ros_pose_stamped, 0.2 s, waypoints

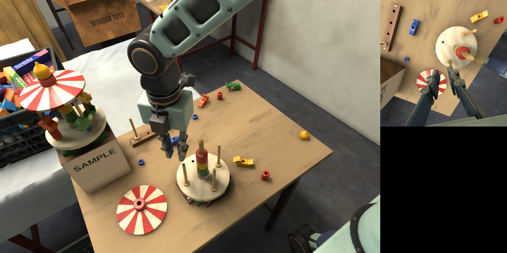R 432 209 181, 1 0 -100, -76 -65 0, 22. Base. Camera 105 330 656, 59 -31 -75, -53 -85 -7
pose: {position: {x: 0.4317, y: 0.2090, z: 0.1810}, orientation: {x: -0.908, y: 0.418, z: -0.004, w: 0.001}}
gripper: {position: 0.0219}
base: {forward: 0.0000, left: 0.0000, turn_left: 0.000}

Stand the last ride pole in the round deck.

pose: {position: {x: 0.4788, y: 0.2169, z: 0.1830}, orientation: {x: -0.908, y: 0.418, z: -0.003, w: 0.000}}
gripper: {position: 0.0276}
